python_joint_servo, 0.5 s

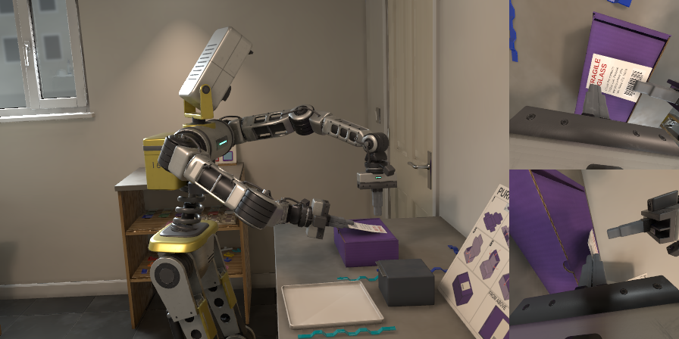R joints 64 28 -105 112 -21 -75 12, 498 -18 98, 94 23 -24, 24 5 97, 0. L joints 101 -2 -125 43 -53 72 140, 581 24 128, 2 -8 -100, -97 -24 0, 0. Torso joints 460. Base. Camera 614 -1615 565, -24 96 -18, 97 23 -6
right.servo_j([1.125, 0.481, -1.832, 1.958, -0.369, -1.311, 0.208])
right.gripper.move(0.000)
left.servo_j([1.760, -0.033, -2.187, 0.757, -0.917, 1.253, 2.443])
left.gripper.move(0.000)
torso.move(0.460)
base.move(0.000, 0.000, 0.000)

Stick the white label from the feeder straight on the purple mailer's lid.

right.servo_j([1.107, 0.479, -1.840, 1.939, -0.391, -1.303, 0.222])
left.servo_j([1.611, -0.155, -2.199, 0.526, -0.937, 1.250, 2.383])
